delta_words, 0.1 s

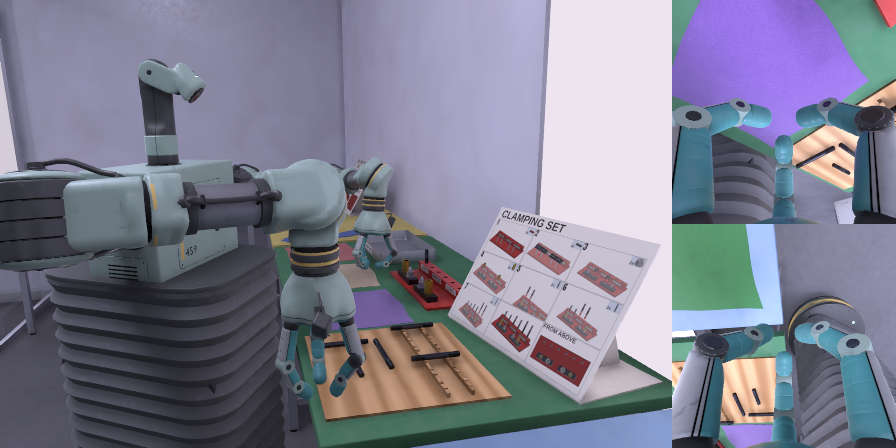R -30 326 579, 1 100 0, -91 1 41, 25, tips 0 -21 147, 18 11 147, -18 10 147. L 75 373 1227, -9 99 -10, 99 7 -15, 26, tips 0 21 133, 18 -11 133, -18 -11 133. Base. Camera 486, -1 20 98, 100 3 0

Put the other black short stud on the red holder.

R right 0 open 1t500500500i501500500m500500500 L right 9 up 11 near 14 tipaway 3 cw 2 tipright 3i500500500m500500500 B500500500
